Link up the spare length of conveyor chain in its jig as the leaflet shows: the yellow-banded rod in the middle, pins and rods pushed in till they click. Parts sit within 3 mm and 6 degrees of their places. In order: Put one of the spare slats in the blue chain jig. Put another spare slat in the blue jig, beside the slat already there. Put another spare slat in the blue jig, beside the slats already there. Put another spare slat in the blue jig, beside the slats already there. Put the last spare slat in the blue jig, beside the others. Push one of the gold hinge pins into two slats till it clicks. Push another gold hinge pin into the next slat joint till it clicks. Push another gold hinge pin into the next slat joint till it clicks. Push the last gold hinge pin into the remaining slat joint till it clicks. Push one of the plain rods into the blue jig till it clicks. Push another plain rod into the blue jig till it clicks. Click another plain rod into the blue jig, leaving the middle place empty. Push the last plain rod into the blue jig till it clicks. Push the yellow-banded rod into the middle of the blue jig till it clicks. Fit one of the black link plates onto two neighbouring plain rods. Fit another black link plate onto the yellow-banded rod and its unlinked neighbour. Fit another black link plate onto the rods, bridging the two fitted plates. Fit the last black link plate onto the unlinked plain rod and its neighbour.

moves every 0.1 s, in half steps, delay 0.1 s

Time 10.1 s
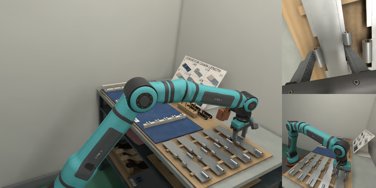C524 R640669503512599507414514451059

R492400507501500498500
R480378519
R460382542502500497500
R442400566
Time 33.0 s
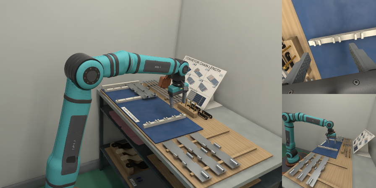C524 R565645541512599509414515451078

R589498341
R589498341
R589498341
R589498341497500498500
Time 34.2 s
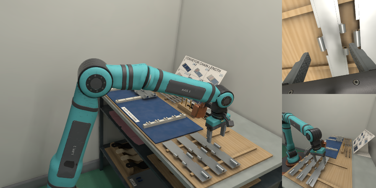C524 R600657480512599508414515451078

R498500499500500500500
hold
R498498499
R502512501
R504536500
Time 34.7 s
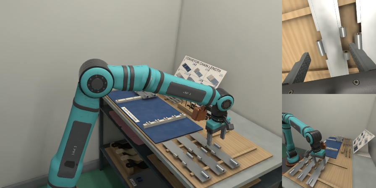C524 R600658480512599507414515451078

R508558502
R507566504
R505552503
hold
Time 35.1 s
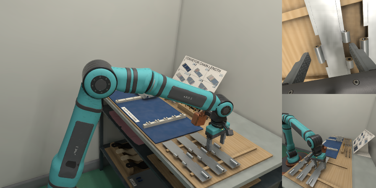C524 R601668481512599507414514451078

R500510500
hold
R498500499500500500460
R498498499500500500460
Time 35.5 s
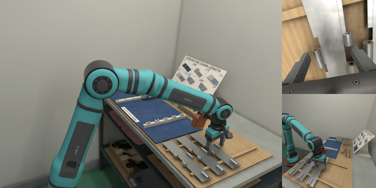C524 R601670481512599507414514451070

R498498499500500500460
R498496499500500500490
R498496499500500500490
R498496499500500500490
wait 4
R498468499
R495440504
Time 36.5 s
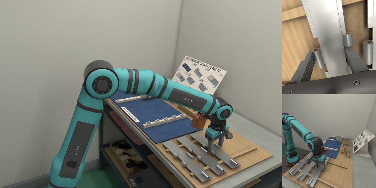C524 R601669481512599507414514451059

R484410521
R465402545501500498500
R445422577502500497500
R428452602503500495500
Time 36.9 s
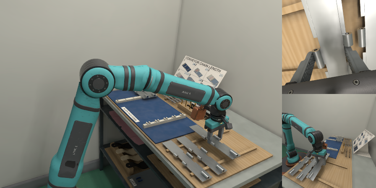C524 R597656487513599508414515451059

R416474618504500493500
R411486624504500493500
R408488625506500494500
R408490625506498494500
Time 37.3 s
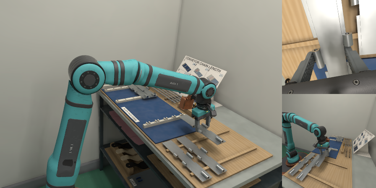C524 R584653506517598509414519452059

R410490626506498494500
R410490626
R410490626505500496500
R410490626505500496500
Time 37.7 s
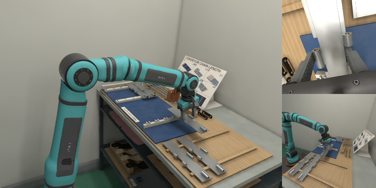C524 R570653526520597511415523452059

R408488625506500494500
R408488625504500493500
R407490627504500493500
R410490626504498493500
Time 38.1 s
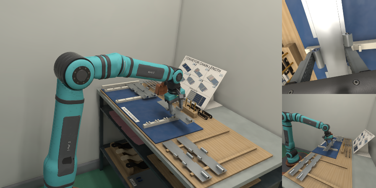C524 R556651546523596513416527453059

R409490625506498494500
R410490626506498494500
R410490626
R410490626505500496500
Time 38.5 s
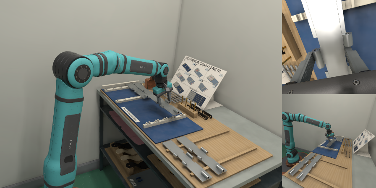C524 R542651566527595515417530453059

R409488628506500494500
R410490626
R408490627506498494500
R410490626504498493500
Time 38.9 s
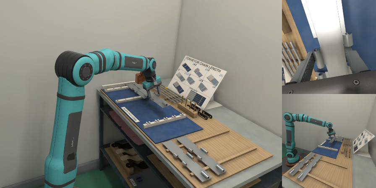C524 R528650587529594516418534454059

R407490627504498493500
R410488626504500493500
R410488626506500494500
R410490626506500494500
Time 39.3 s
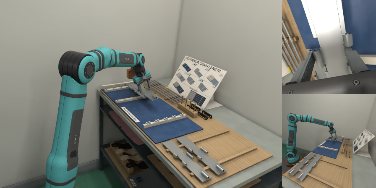C524 R514649607533593518419538454059

R410488626
R411492624503500495500
R420508613503500495500
R430530596503498495500
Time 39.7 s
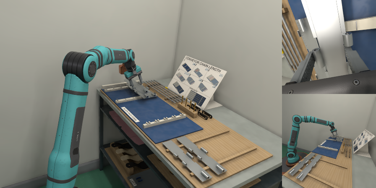C524 R500648627536591519420541455059

R453556563
R471570534504498498500
R490556510503500499500
hold
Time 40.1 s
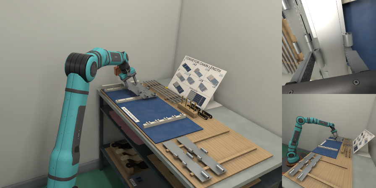C524 R494659636537590521421543455059

hold
hold
hold
R498506499
R497516498
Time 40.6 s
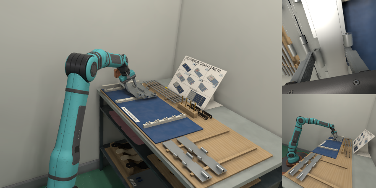C524 R494660636537590521421543455059

R494522499
R493518500
R490510501498500503500
R493504500495500509500
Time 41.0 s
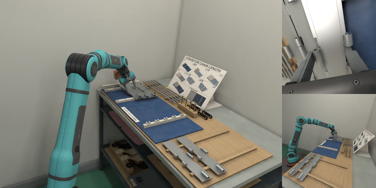C524 R494664636537590521421543455059

R496502500491500516500
R496504500488500521500
R498504499487500523500
R498506499486500524500
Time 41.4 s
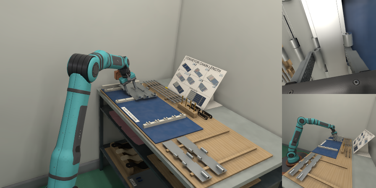C524 R493665636529594517418533453059

R498506499485500526500
R498506499486500524500
R498502499490500517500
hold
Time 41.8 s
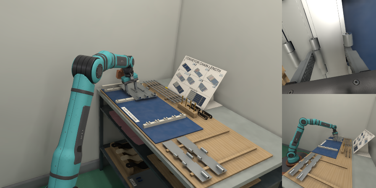C524 R493667636515598509415518451059

hold
hold
R497496498
hold
R497498498500500500513
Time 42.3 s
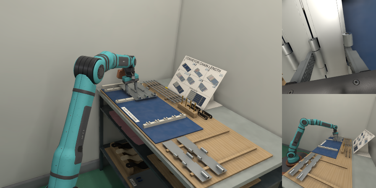C524 R493667636513599508414515451059

hold
hold
hold
R501498498
hold
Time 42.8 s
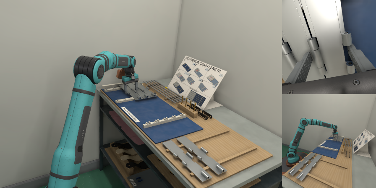C524 R493667636513599508414515451072

hold
hold
R499468497
R499438497
R501400494
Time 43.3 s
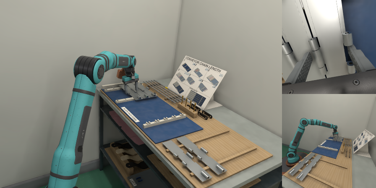C524 R493664636513599508414515451072

R504380486
R510370475
R518368462
R528374440
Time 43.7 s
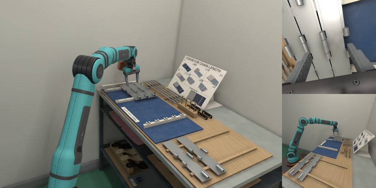C524 R495645633513599508414515451072

R541386417
R554408390
R565434371500502500506
R571464356
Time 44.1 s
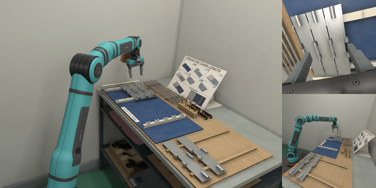C524 R503629618513599508414515451078

R576488348
R580506341498500499500
R581516339
R581522339
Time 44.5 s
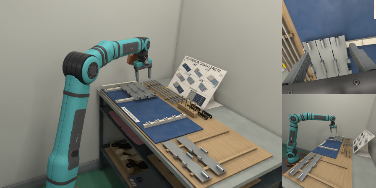C524 R515629594512599508414515451078

R581524339
R581524339
R581524339
R581524339
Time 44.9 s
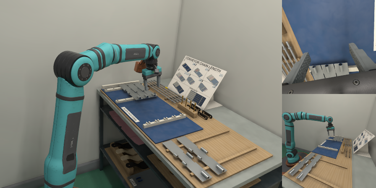C524 R528633569512599508414515451078

R581524339
R582524337
R582524337
R584524338
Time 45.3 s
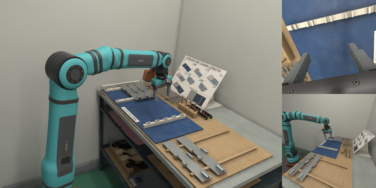C524 R542638543512599508414515451078

R582524337
R581524339
R582526337
R581526339
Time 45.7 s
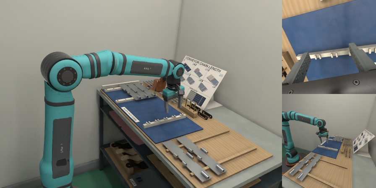C524 R555642518512599508414515451078

R584524338
R584524338
R584524338
R581528339
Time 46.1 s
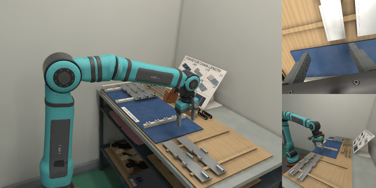C524 R568646493512599508414515451078

R577532346
R563556375
R548574410
R526564450
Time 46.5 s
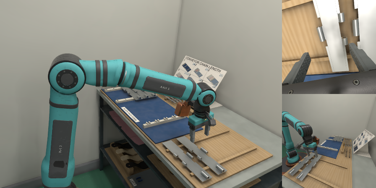C524 R578652473512599508414515451078

R513538477
hold
hold
hold
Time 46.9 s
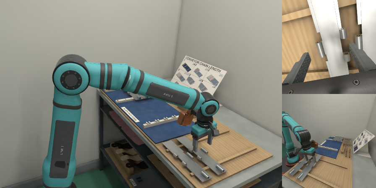C524 R581659469513599507414515451078

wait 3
R499498502
hold
hold
R500522504
R503544506
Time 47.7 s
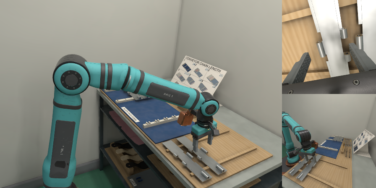C524 R581660469513599507414515451078

R504560509
R505556507
R501538503
hold
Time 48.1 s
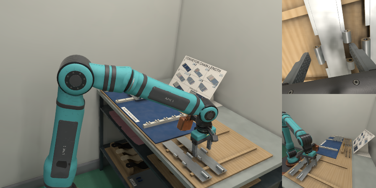C524 R582669470513599507414515451078

hold
R498500499500500500460
R499498502500500500460
R499498502500500500460
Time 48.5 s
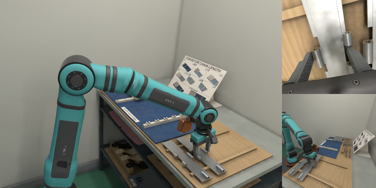C524 R582670470513599507414515451059

R499498502500500500490
R498498499500500500490
R498498499500500500490
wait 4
R498470499
R495440504
R485412522
R469400547501500498500
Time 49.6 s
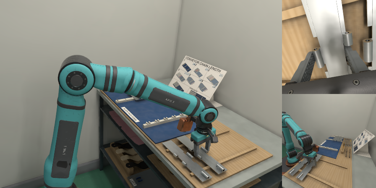C524 R582665470513599507414515451059

R448424579502500497500
R431450605503500495500
R420476620504500493500
R416486627
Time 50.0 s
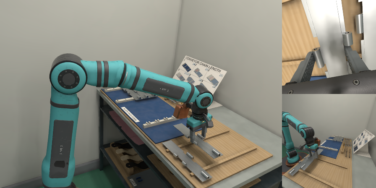C524 R574654483514599508414516452059

R415488629506498494500
R413490630505498496500
R415490631506500494500
R414490631506500494500
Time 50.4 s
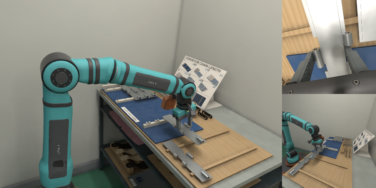C524 R561653503518598510415520452059

R414490631506500494500
R414490628506498494500
R414490628506498494500
R414490628506498494500
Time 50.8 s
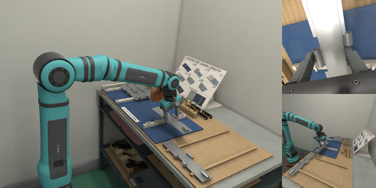C524 R547652524521597512416524452059

R414490631
R414490631503500495500
R416490632504500493500
R414490631506500494500
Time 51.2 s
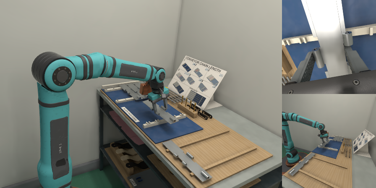C524 R534652545524596513416528453059

R414488628506498494500
R414490628506498494500
R415490631
R414490631506500494500
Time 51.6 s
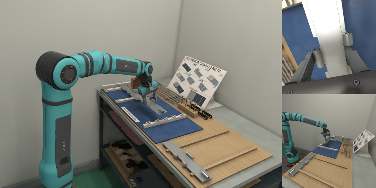C524 R521651566528595515418532453059

R414490631506500494500
R415490629506500494500
R414488631504498493500
R416490629503498495500
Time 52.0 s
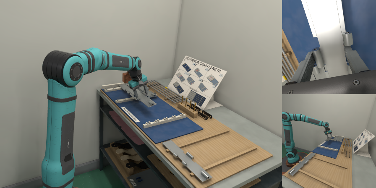C524 R508650586531593517419536454059

R414490631504498493500
R414490631506500494500
R414490630506500494500
R416492627505500496500
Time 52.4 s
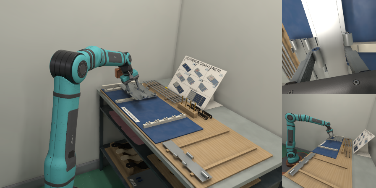C524 R494649607534592519420539454059

R423510615503500495500
R435530599503500495500
R454556566
R473568535
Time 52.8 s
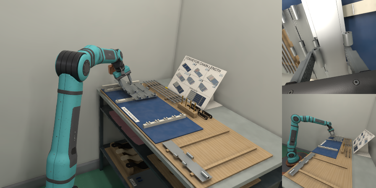C524 R483651626537591520421542455059

R490556510
hold
hold
hold
